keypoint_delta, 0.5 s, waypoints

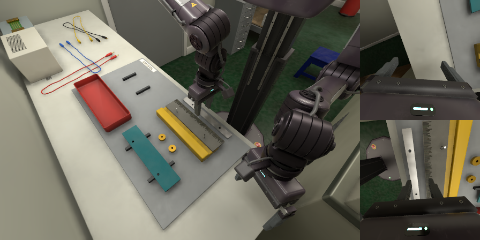R 78 479 408, 0 100 0, -77 0 -63, 43. L 169 444 99, -12 96 -25, -28 21 94, 110. Base. Camera 554, -1 80 60, 100 1 0

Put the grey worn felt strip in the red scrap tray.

R464492470518499515483499484 L499500500501501499501501499 B500500500
